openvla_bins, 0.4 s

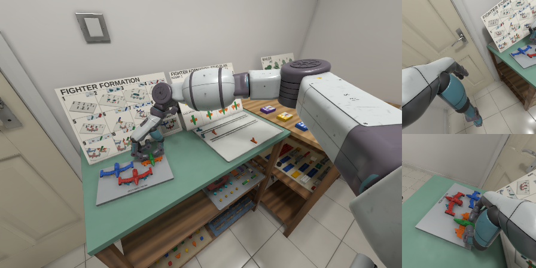R -202 92 610, 12 91 41, -91 26 -32, 4, tips 24 40 133, 27 74 135, 9 55 82. L -489 153 140, 0 81 58, 55 49 -68, 119, tips 22 14 152, 30 -130 154, 6 -130 154. Base. Head -34 36. Camera 450, 0 -81 -58

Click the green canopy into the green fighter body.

128 120 122 128 128 128 9 128 128 128 127 128 128 128 127 136 128 128 128 128 128 128 255 128 128 128 128 128 128 128 128 128 128 128 128 128 128
